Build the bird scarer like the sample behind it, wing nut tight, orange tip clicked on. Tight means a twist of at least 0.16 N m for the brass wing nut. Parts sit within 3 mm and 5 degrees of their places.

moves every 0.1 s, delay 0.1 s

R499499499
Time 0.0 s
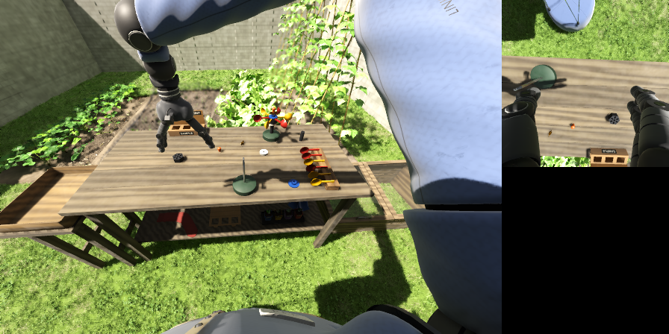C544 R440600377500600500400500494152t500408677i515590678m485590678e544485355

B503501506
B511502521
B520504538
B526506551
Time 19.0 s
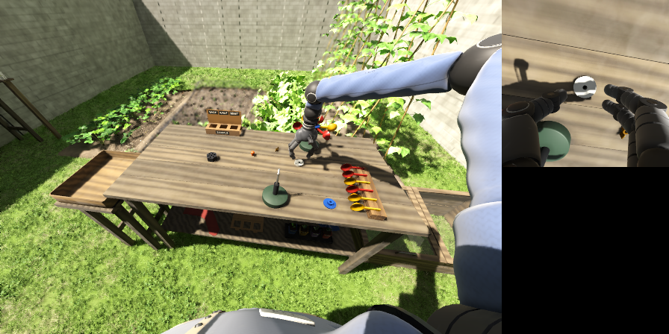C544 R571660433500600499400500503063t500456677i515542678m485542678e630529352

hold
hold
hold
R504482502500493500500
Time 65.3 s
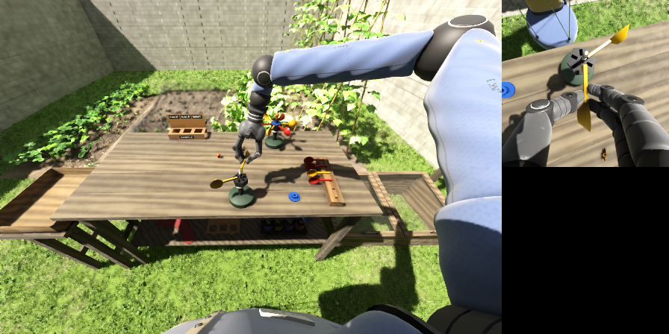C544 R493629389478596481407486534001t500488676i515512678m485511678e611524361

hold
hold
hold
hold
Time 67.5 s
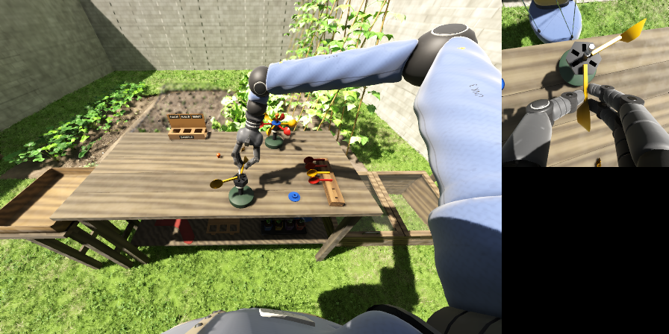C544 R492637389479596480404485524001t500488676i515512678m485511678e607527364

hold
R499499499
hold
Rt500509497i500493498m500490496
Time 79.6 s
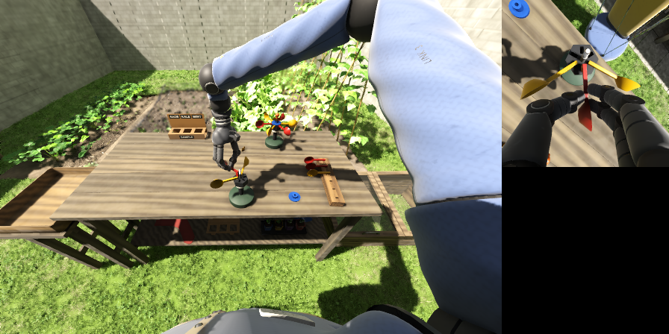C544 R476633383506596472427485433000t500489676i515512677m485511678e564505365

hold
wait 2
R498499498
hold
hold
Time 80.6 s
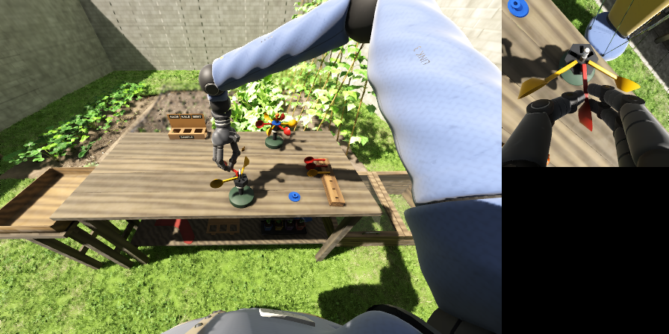C544 R475635383506596473427485433000t500489676i515512677m485511678e564505366

R500508499
hold
hold
R499499498
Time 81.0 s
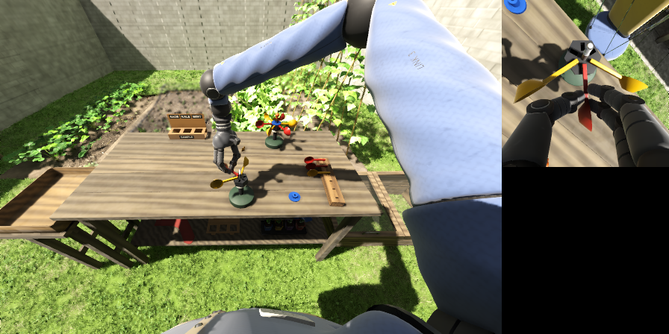C544 R476638383506596473427485433000t500489676i515512677m485511678e564508367

hold
hold
hold
Rt500506498i500496499m500494498
Rt500499500i500499500m500499500
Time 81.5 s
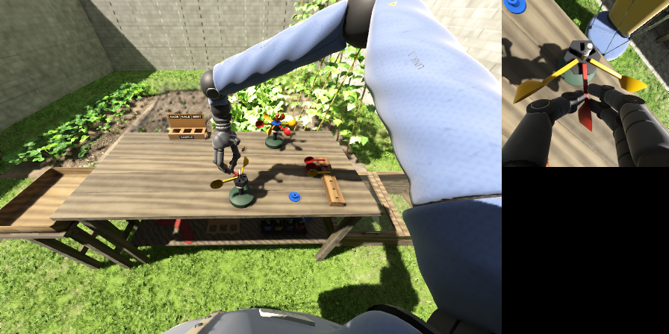C544 R476638383506596473427485433000t500489676i515512677m485511678e564508367

Rt500499500i500501500m500502500
Rt500498500i500503500m500503500
Rt500497500i500504500m500504500
Rt500493500i500507500m500506500
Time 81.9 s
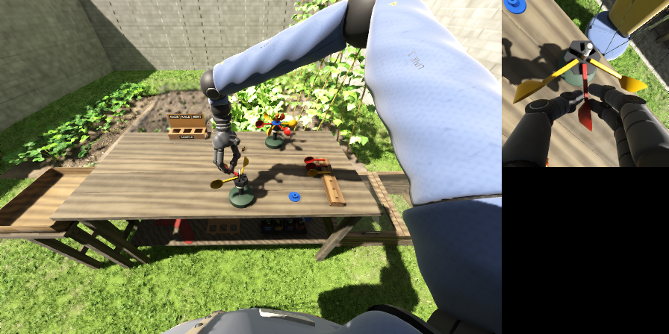C544 R476638383506596473427485433005t500486677i515514677m485514678e564508367

Ri500505501
hold
Rt500498500
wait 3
R499487499
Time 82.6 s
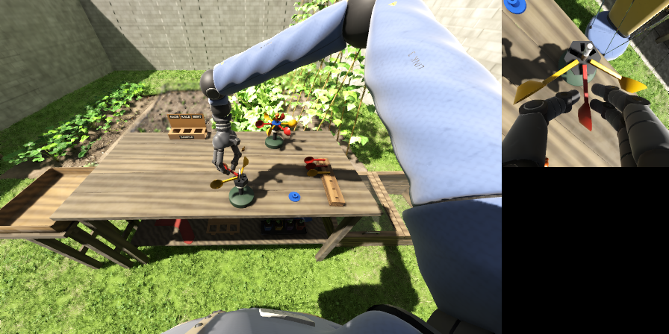C544 R476638383506596473427485433018t500479677i515520678m485519678e564508367

R500474499
R506461500500499500500e507475489
R516456502500497500500e512470486
R534467505499494500500e521475486
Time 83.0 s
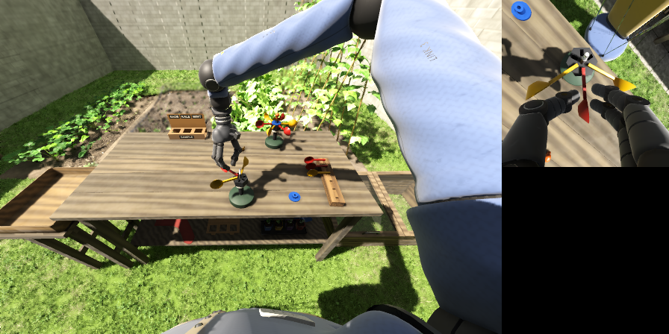C544 R477628383506596473428485432018t500479677i515520678m485519678e566501364

R552486508499491500500e529484489
R560501511499489500500e531491491
R561507512499489500500e529495493
R559513510499489499500e527499494
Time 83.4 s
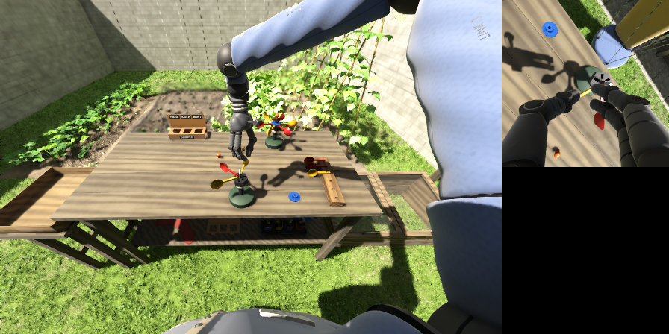C544 R497620388508596473437484424018t500479677i515520678m485519678e579492358

R558515509500489499500e525501495
R558517509500490499500e524503495
R558518510500490499500e523504496
R558519510500489499500e521506497
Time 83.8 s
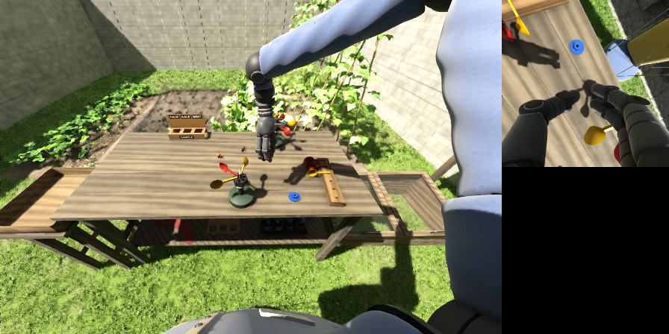C544 R523627392512596473449483415018t500479677i515520678m485519678e591492355

R558519510500489499500e527515499
R558520509500490499500e532522500
R558520509500490499500
R558519510500490498500
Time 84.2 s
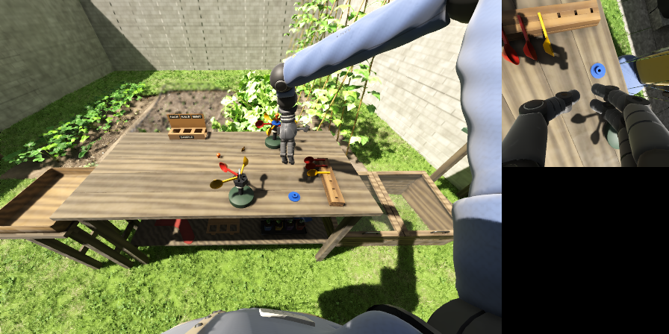C544 R549636397516595475463482409018t500479677i515520678m485519678e604497353

R557519510500490498500e526518497
R557519509500489499500e531524496
R557520509500490499500
R546521508501492499500
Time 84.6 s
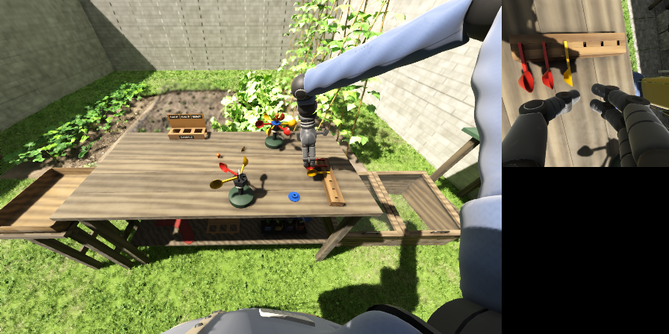C544 R574645402521595477478481404018t500479677i515520678m485519678e617504351

R532521505501494499500e514519501
R516513502e509517503
Re502509503
R499498499501499499500
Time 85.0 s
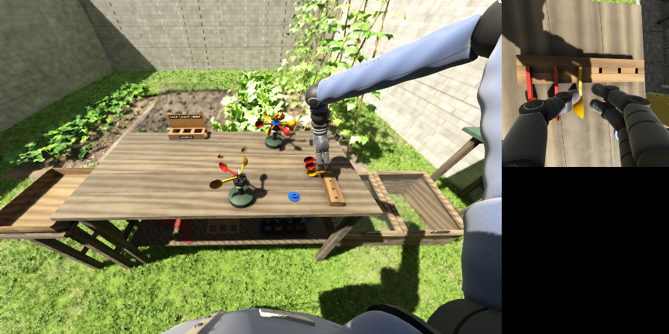C544 R589654405523595478486481403018t500479677i515520678m485519678e624510350

hold
hold
R499513499
R499527499e502529510
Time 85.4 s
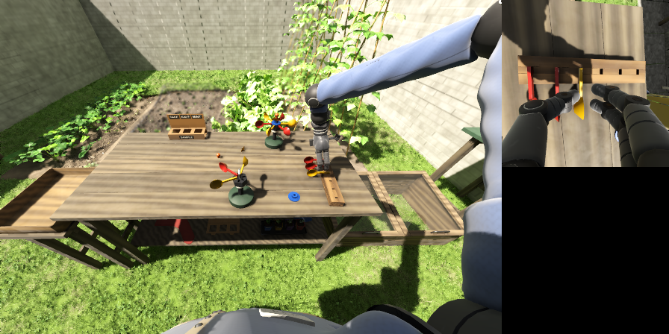C544 R589654405524595479487482402018t500479677i515520678m485519678e624510350

R500527499e507533508
R500517499500500500500e506525505
R499507499
hold
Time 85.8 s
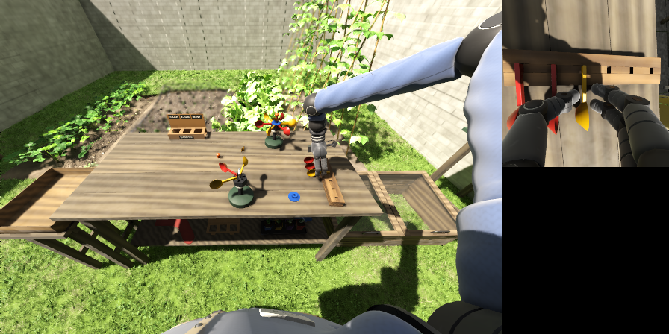C544 R589665405524595479487481403018t500479677i515520678m485519678e626521352

hold
hold
Rt500505500i500495500m500495500
Rt500506500
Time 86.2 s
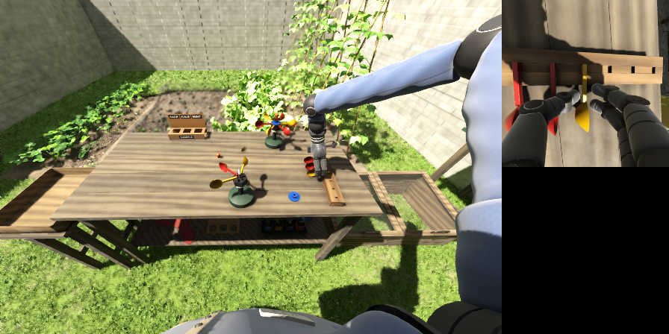C544 R589664405524595479487482403018t500479677i515520678m485519678e626521353

Ri500494500m500495500
Rt500506500i500494500m500494500
Rt500506500i500494500m500494500
Rt500506500i500494500m500494500
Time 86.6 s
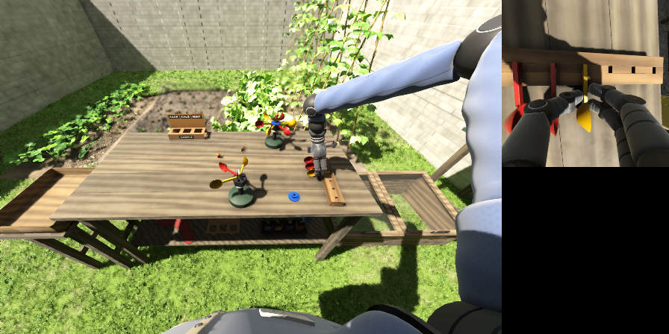C544 R589665405524595479487482403006t500485677i515514678m485514678e626521352

Rt500503498i500497498m500497498
Rt500508495i500493496m500494496
Rt500513493i500490495m500490495
Rt500514494i500490496
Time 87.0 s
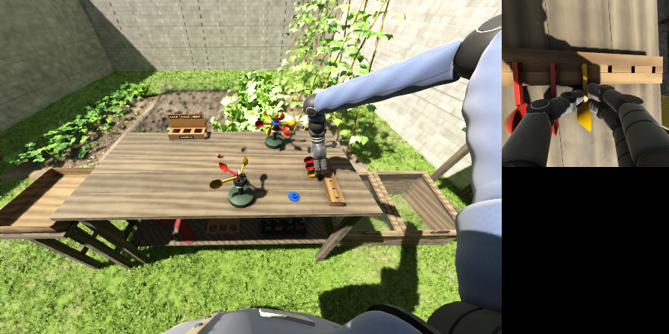C544 R590665405524595479487482403002t500487677i515512678m485511678e626521353

hold
Rt500513494
Ri500490496m500490496
hold
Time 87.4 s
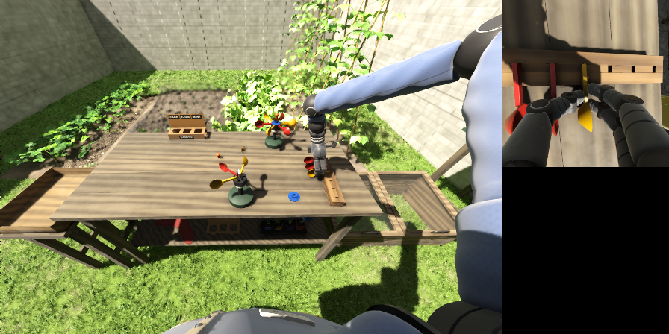C544 R589665405524595479487482403001t500488676i515511678m485511678e626521352

hold
R499489498
R499480498
R499473499
R496471497500498500500
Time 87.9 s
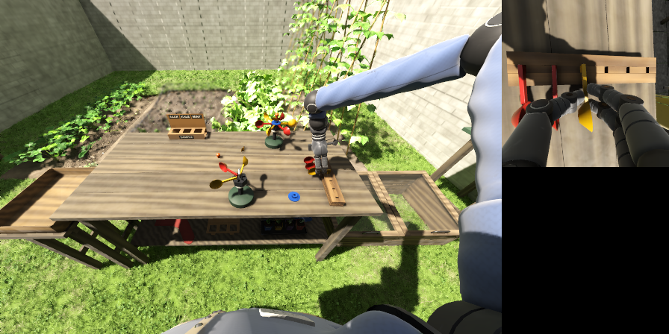C544 R589658405524595479487482402000t500488676i515511678m485511678e627517350

R481472489500486500500t500511496i500492497m500492497
R464475480500473499500t500509496i500493497m500493497e483474500
R452478473500465499500e477472502
R448480471500461500500t500510495m500492497e478475501
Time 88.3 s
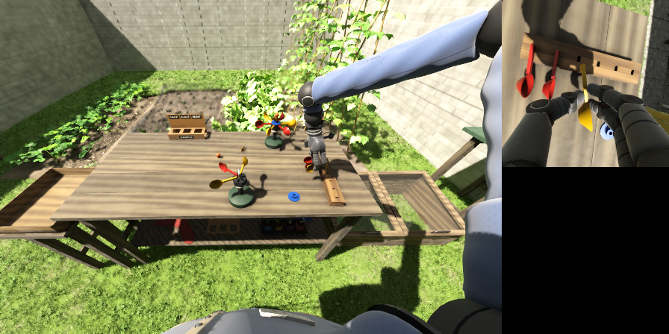C544 R579649399528595487514482403001t500488676i515511678m485511678e624509349

R449483470500460500500t500512495i500492497m500491497e479477500
R449483470500460501500t500513494i500491496m500489496e479478500
R449483470500460501500e480479499
R449483470500461501500e481481498
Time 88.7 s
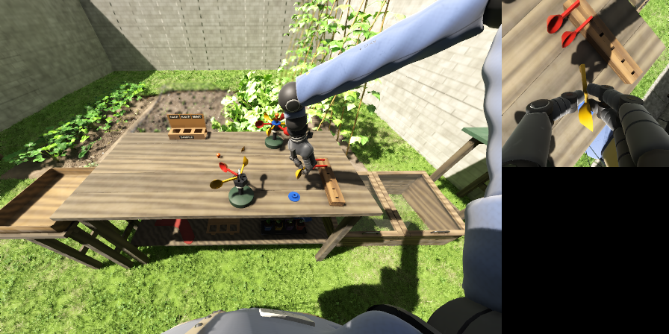C544 R558642387530595506568483428000t500488676i515511678m485511678e614498349

R449483470500461501500e482483498
R449482470499460501500e484484497
R450483470499460501500e487486497
R449483471499460501500e489487497
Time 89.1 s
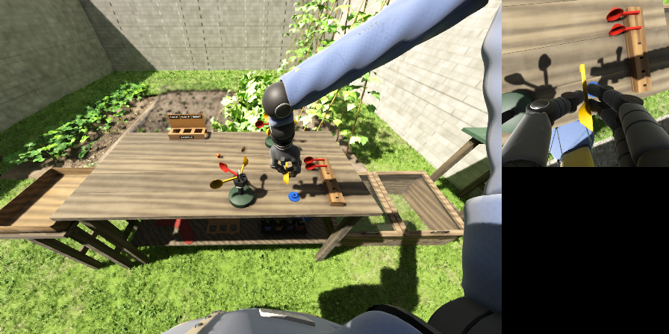C544 R536634375521595522596483480000t500488676i515511677m485511678e605488348

R449482472499460501500e491490497
R450483472499460501500e494492497
R452485474499462502500e498495497
R456489478499465502500
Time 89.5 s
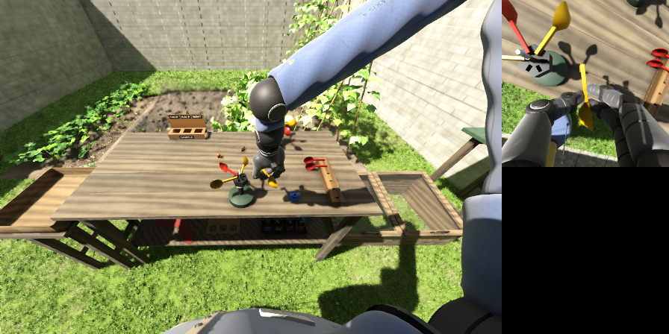C544 R515628363505595530591484538000t500488676i515511677m485511678e597482347

R465502488499476501500
R476513498499489501500
R487511502t500511495i500493497m500491496
Rt500509496i500494498m500492497
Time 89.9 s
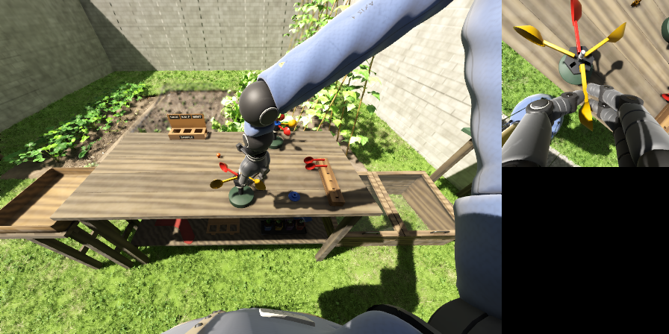C544 R502630359495596528576485564000t500488676i515511677m485511678e592484350

Ri500495498
hold
R499499499i500494498
hold
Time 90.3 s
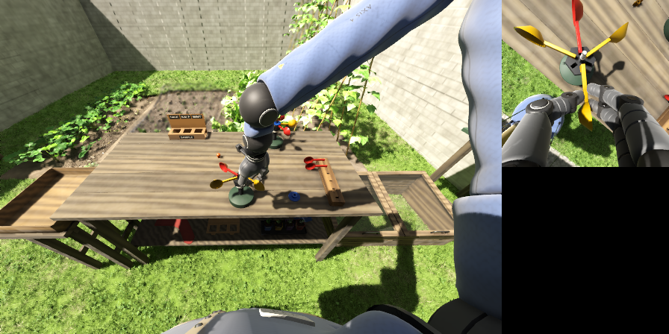C544 R501630359495596528576485563001t500488676i515511678m485511678e592485351

R498500500
R499500500
R499499500
hold
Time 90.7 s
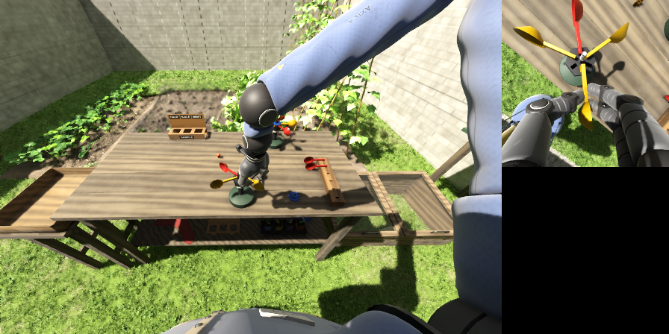C544 R501630359495596528576486563001t500488676i515511678m485511678e592485351

hold
hold
R500502500500497500500
R502506501500495500500
R502508501
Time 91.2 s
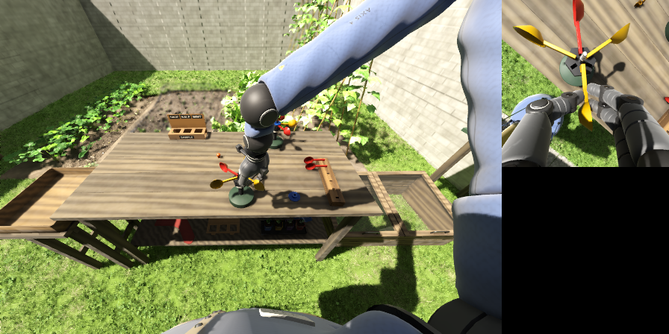C544 R502631359494596528574486565001t500488676i515511678m485511678e593486351

R500507500e500505503
R498503499e498502501
Re501502500
hold
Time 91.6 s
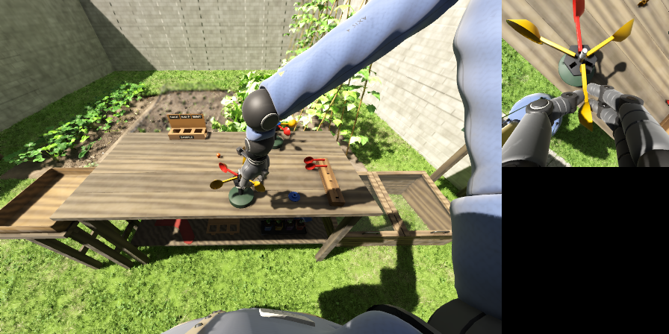C544 R502634360493596528573486567001t500488676i515511678m485511678e593487352

hold
hold
hold
hold
R499498498
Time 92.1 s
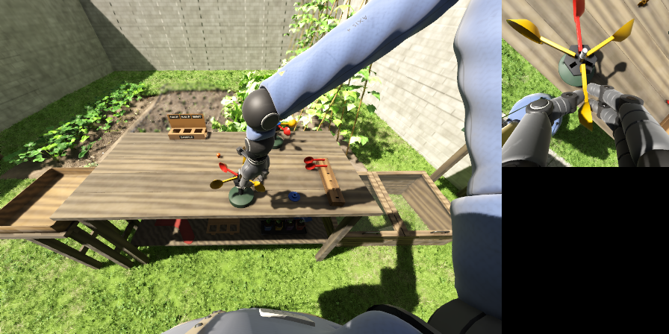C544 R502634360493596528573486566001t500488676i515511678m485511678e593487352

hold
hold
hold
R499505499
R499510499
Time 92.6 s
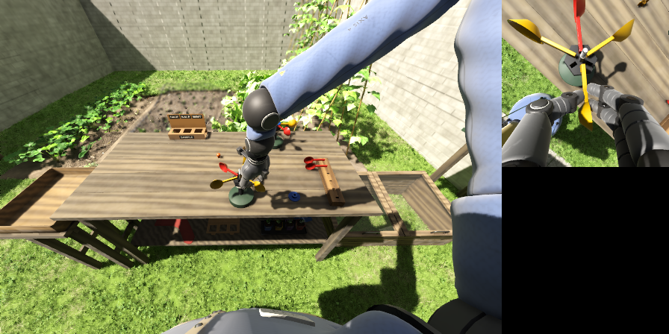C544 R502634360493596528573486567001t500488676i515511678m485511678e593487352

R499510499
R499506499
R498504499t500510496i500493497m500491496
Rt500511496i500492497m500489496
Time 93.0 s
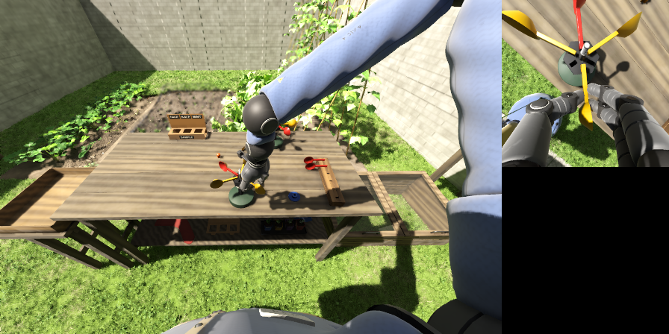C544 R502637360493596528573486566001t500488676i515511678m485512678e592490354

Rt500512495i500490496m500488495
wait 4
Rt500508496i500493497m500491496
Rt500503499i500497499m500497499
Rt500499500i500501500m500501500
Rt500498500i500502500m500502500
